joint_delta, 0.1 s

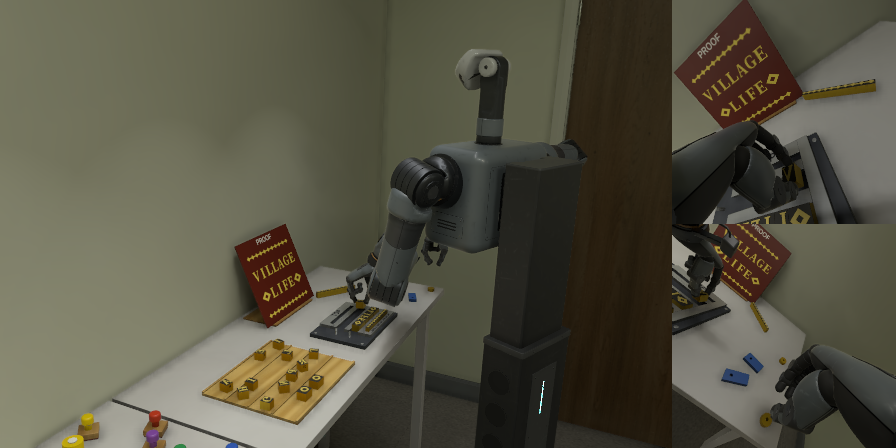R joints 16 91 -63 120 18 -18 60, 458 -313 926, 2 0 -100, 92 40 2, 16, tips 17 31 124, 25 63 125, 6 63 125, -13 41 67. L joints 14 5 -53 86 -19 -93 93, 480 14 857, -6 -3 -100, -78 -62 7, 10, tips 17 -28 123, 25 -65 125, 6 -45 64, -14 -43 56. Torso joints 789. Base. Camera -853 1256 1613, 73 -62 -27, -64 -77 2

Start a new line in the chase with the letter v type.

R499500500500499500501500t500500500i500500500m500500500r500500499 L500499499490499509505490t502491498i499509497m500500500r500500500 B500500500
